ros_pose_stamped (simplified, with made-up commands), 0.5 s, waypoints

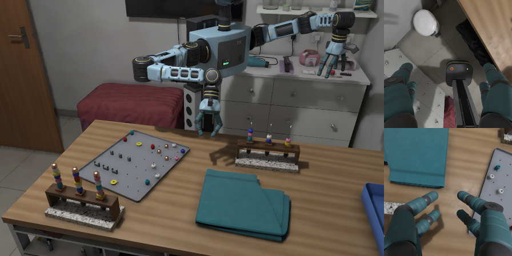R 442 -444 998, 35 -43 -83, -70 -71 7, 30, tips 19 -23 131, 19 23 131, -19 23 131, -19 -23 131. L 562 184 1140, 0 0 -100, 0 -100 0, 112, tips 19 66 131, 19 -66 131, -19 -66 131, -19 66 131. Base. Camera 1225 -1138 1657, -67 53 -52, 62 78 0
right_pose: {position: {x: 0.4418, y: -0.4435, z: 0.9983}, orientation: {x: 0.889, y: -0.353, z: 0.255, w: 0.139}}
right_gripper: {position: 0.0301}
right_thumb: {thumb_x: 0.0186, thumb_y: -0.0233, thumb_z: 0.1312}
right_index: {index_x: 0.0186, index_y: 0.0230, index_z: 0.1312}
right_middle: {middle_x: -0.0186, middle_y: 0.0235, middle_z: 0.1311}
right_ring: {ring_x: -0.0186, ring_y: -0.0229, ring_z: 0.1310}
left_pose: {position: {x: 0.5615, y: 0.1844, z: 1.1395}, orientation: {x: -1.000, y: -0.001, z: 0.001, w: 0.001}}
left_gripper: {position: 0.1117}
left_thumb: {thumb_x: 0.0186, thumb_y: 0.0661, thumb_z: 0.1310}
left_index: {index_x: 0.0186, index_y: -0.0661, index_z: 0.1310}
left_middle: {middle_x: -0.0186, middle_y: -0.0661, middle_z: 0.1310}
left_ring: {ring_x: -0.0186, ring_y: 0.0661, ring_z: 0.1310}
base: {forward: 0.0000, left: 0.0000, turn_left: 0.000}

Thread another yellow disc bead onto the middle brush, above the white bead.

right_pose: {position: {x: 0.3658, y: -0.6631, z: 0.9615}, orientation: {x: 0.703, y: -0.590, z: 0.237, w: 0.320}}
right_gripper: {position: 0.0294}
right_thumb: {thumb_x: 0.0186, thumb_y: -0.0227, thumb_z: 0.1312}
right_index: {index_x: 0.0186, index_y: 0.0231, index_z: 0.1311}
right_middle: {middle_x: -0.0186, middle_y: 0.0240, middle_z: 0.1309}
right_ring: {ring_x: -0.0186, ring_y: -0.0230, ring_z: 0.1310}
left_pose: {position: {x: 0.5616, y: 0.1843, z: 1.1396}, orientation: {x: -1.000, y: -0.001, z: 0.000, w: 0.000}}
base: {forward: 0.0001, left: 0.0000, turn_left: 0.000}
